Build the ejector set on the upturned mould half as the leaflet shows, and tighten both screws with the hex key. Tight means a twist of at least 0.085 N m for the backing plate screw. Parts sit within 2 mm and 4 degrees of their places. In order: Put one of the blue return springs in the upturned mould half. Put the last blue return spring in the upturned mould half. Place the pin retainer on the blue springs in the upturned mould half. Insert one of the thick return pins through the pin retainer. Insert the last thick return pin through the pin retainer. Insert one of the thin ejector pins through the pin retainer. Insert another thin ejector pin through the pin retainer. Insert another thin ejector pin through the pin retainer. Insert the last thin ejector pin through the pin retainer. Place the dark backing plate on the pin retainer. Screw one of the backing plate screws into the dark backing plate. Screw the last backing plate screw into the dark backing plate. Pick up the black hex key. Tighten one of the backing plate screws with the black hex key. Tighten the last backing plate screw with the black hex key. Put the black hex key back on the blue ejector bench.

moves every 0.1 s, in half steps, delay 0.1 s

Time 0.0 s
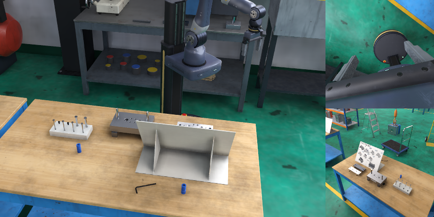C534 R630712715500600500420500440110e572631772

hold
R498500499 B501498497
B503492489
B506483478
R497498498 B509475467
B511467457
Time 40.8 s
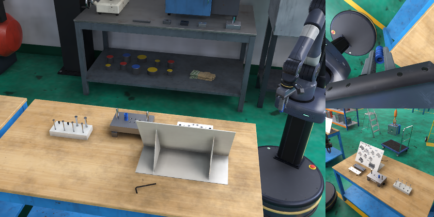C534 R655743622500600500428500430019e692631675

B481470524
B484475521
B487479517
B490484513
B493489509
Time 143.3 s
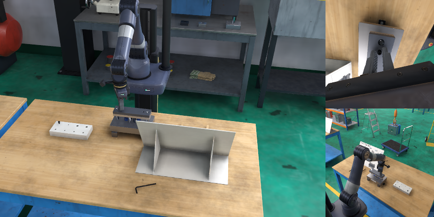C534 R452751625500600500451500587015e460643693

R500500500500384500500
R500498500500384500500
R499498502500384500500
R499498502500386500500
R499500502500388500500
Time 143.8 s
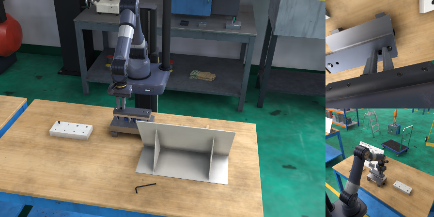C534 R452751625500600500400500507015e460643693

R499500502500386500500
R499500502500386500500
R499498502500386500500
R501498503500384500500
R499498502500384500500
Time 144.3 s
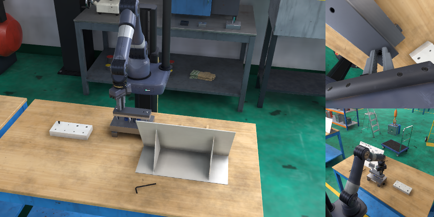C534 R452751625500600500446500416015e460643693

R499500502500384500500
R499500502500386500500
R499498502500394500500
R499498502500434500500
R499500502500478500486
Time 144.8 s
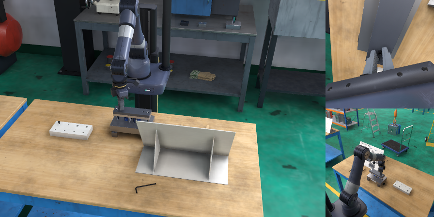C534 R452751625500600500554500416015e460643693

hold
hold
hold
R501498503500508500500
R501498503500548500500
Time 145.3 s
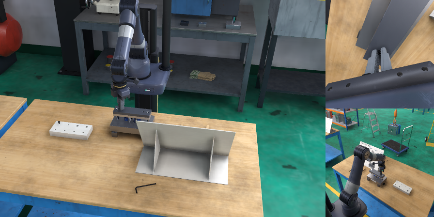C534 R452751625500600500557500418009e460643693

R499498502500592500500
R499498502500610500500
R499498502500614500500
R499498502500612500500
R499498502500614500500
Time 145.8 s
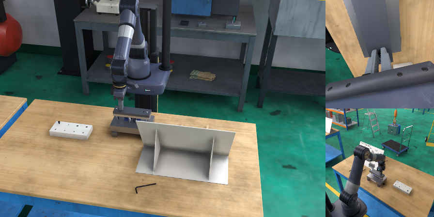C534 R452751625500600500471500404009e460643693

R499498502500616500500
R501498503500614500500
R501498503500616500500
R501498503500614500500
R499498502500614500500
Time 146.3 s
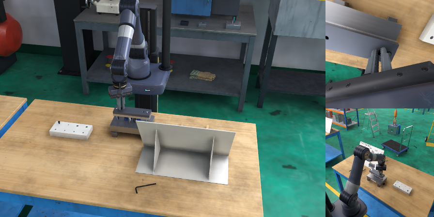C534 R452751625500600500402500481009e460643693

R499498502500616500500
R501498503500612500500
R501498503500616500500
R501498503500614500500
R501498503500616500500
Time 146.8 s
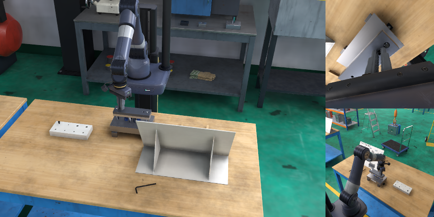C534 R452752625500600500439500579009e460643693

R501498503500612500500
R501498503500612500500
R501498503500616500500
R499498502500612500500
R499498502500612500500
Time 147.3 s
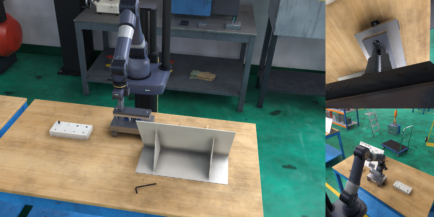C534 R452752625500600500532500595009e460643693

R501498503500616500500
R501498503500618500500
R501498503500608500500
R499498502500564500500
R499498502500520500500
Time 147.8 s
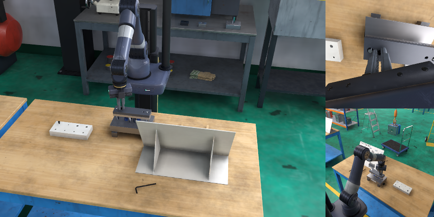C534 R452752625500600500599500512009e460643693

hold
hold
R501498503500500500515
R501498503500500500506
hold
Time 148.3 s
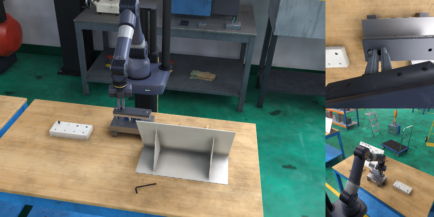C534 R452752625500600500600500509015e460643693

hold
R500498500500474500500
R500498500500428500500
R499500502500396500500
R499500502500388500500
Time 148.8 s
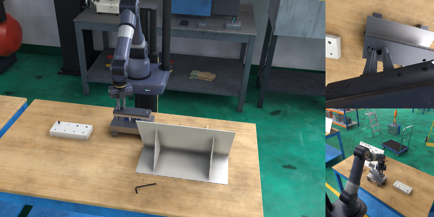C534 R452751625500600500585500553015e460643693

R499498502498388499500
R499498502498386499500
R499498502500384500500
R499498502500384500500
R499500502500386500500
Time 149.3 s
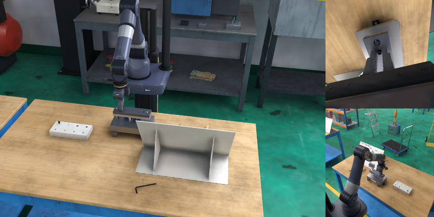C534 R452751625500600500491500600015e460643693

R499500502500388500500
R499498502500388500500
R499498502500384500500
R499498502500388500500
R499500502500384500500
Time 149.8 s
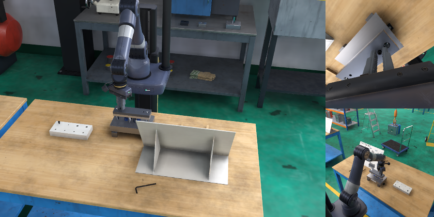C534 R452751625500600500408500539015e460643693

R499500502500386500500
R499498502500386500500
R500498500500386500500
R500498500500386500500
R501500503500384500500
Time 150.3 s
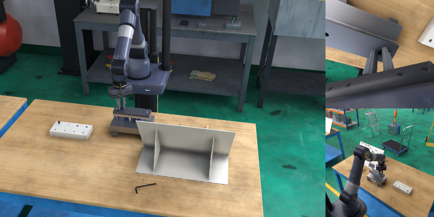C534 R452751625500600500416500446015e460643693

R501500503500384500500
R499498502500386500500
R499498502500384500500
R499498502500386500500
R499498502500384500500
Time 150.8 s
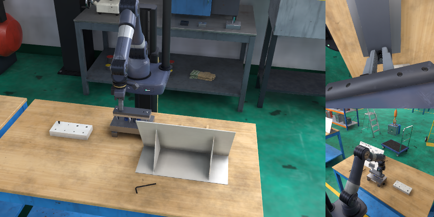C534 R452751625500600500521500402015e460643693

R499500502500412500500
R499500502500458500500
R499498502500490500486
R499498502
hold
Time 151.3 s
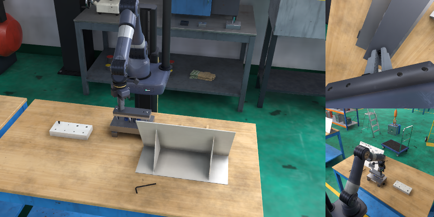C534 R452751625500600500557500418009e460643693

hold
R499498502498526499500
R499498502498572499500
R499498502500602500500
R499498502500612500500
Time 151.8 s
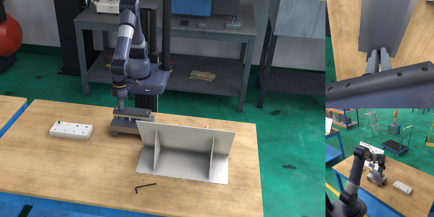C534 R452751625500600500514500401009e460643693

R499498502500614500500
R499498502500614500500
R499498502500614500500
R501498503500614500500
R501498503500612500500
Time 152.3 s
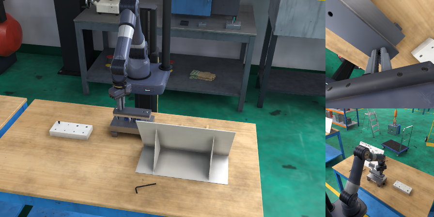C534 R452751625500600499419500442009e460643693

R501498503500614500500
R499498502500614500500
R499498502500614500500
R501498503500614500500
R501498503500614500500
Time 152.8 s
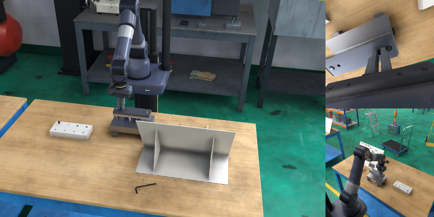C534 R452751625500600500411500546009e460643693

R501498503500612500500
R501498503500614500500
R501498503498616499500
R501498503498614499500
R501498503500614500500
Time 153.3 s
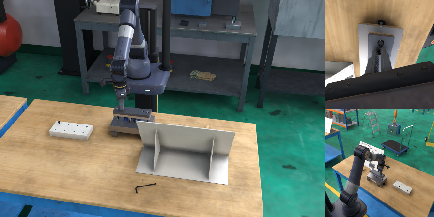C534 R452751625500600499499501600009e460643693

R500498500500614500500
R500498500500616500500
R501498503498614499500
R501498503498612499500
R500498500500614500500
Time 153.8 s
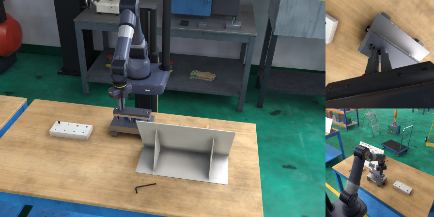C534 R452752625500600499588500547009e460643693

R500498500500588500500
R499498502500544500500
hold
hold
R501498503500500500515
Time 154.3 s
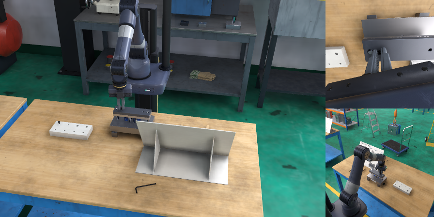C534 R452752625500600500600500509009e460643693

R501498503500500500506
hold
hold
R500500500500492500500
R500500500500452500500
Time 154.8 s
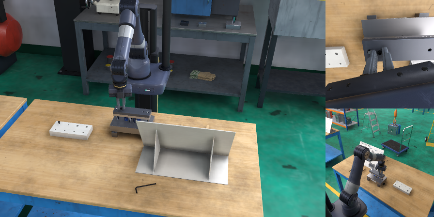C534 R452751625500600500599500511015e460643693

R499498502500408500500
R499498502498388499500
R499498502498386499500
R499498502500388500500
R499498502500386500500
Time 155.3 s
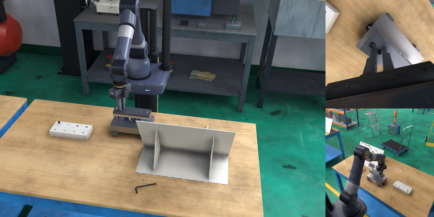C534 R452751625500600500546500589015e460643693

R499500502500384500500
R499500502500386500500
R499500502500384500500
R499498502500384500500
R499498502500386500500
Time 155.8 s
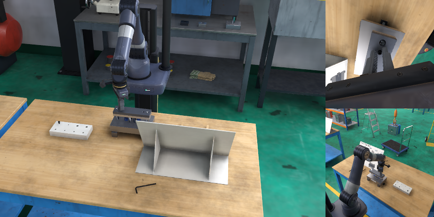C534 R452751625500600500442500581015e460643693

R499498502500386500500
R499498502500388500500
R499498502500386500500
R499500502500386500500
R500500500500384500500
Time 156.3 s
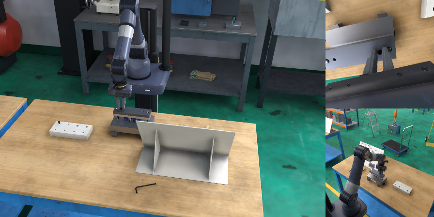C534 R452751625500600499401500485015e460643693

R499498502500388500500
R501498503500386500500
R501498503500384500500
R499500502500386500500
R499500502500386500500
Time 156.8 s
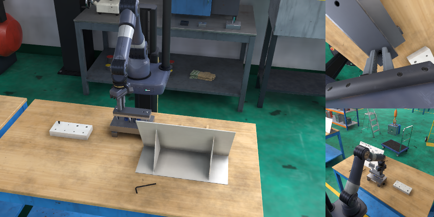C534 R452751625500600500457500410015e460643693

R499498502500386500500
R500498500500384500500
R499498502500394500500
R499500502500434500500
R499500502500478500486
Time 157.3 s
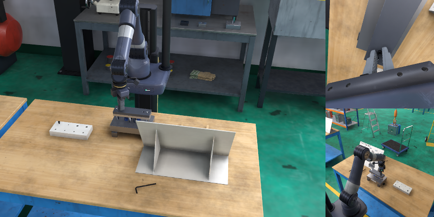C534 R452751625500600500554500416015e460643693

hold
hold
hold
R499498502498508499500
R499498502498550499500
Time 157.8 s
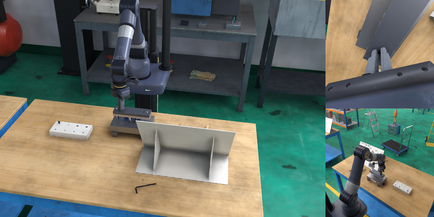C534 R452751625500600500556500417009e460643693

R499498502500592500500
R499498502500608500500
R501498503500612500500
R501498503500616500500
R499498502500614500500
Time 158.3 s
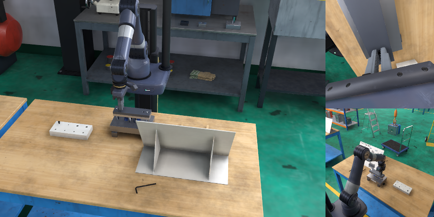C534 R452751625500600499470499404009e460643693

R499498502500614500500
R499498502500614500500
R501498503500614500500
R501498503500614500500
R501498503500616500500
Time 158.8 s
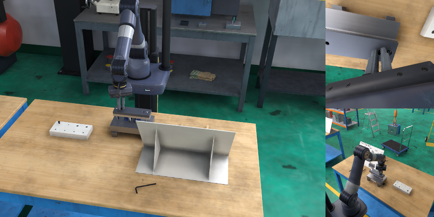C534 R452752625500600500400499492009e460643693

R499498502500616500500
R499498502500614500500
R501498503498614499500
R501498503498614499500
R501498503500614500500
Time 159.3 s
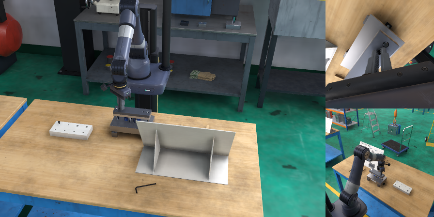C534 R452752625500600499438500579009e460643693

R500498500500614500500
R499498502500612500500
R501498503498614499500
R501498503498614499500
R499498502500616500500
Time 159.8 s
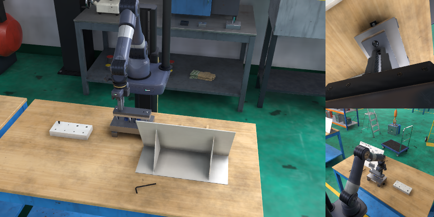C534 R452752625500600499551501586009e460643693

R500498500500614500500
R499498502500614500500
R499498502500606500500
R499498502500568500500
hold
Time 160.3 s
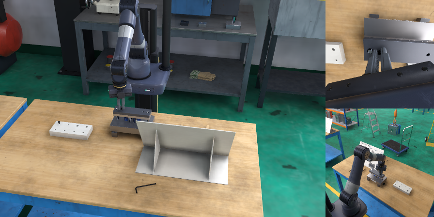C534 R452752625500600500599500510009e460643693

R501498503500504500500
hold
hold
R499498502500500500514
R499498502500500500506
hold
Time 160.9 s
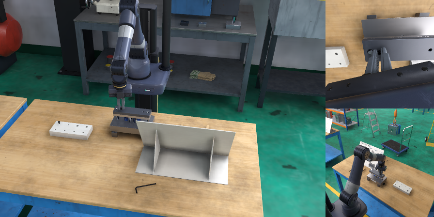C534 R452752625500600500600500508014e460643693

hold
R499498502500492500500
R499498502500452500500
R502498501500408500500
R502498501500388500500
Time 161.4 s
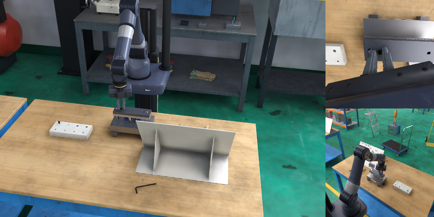C534 R452751625500600500594500534015e460643693

R499500502498388499500
R499500502498388499500
R499498502500384500500
R499498502500384500500
R499500502500386500500
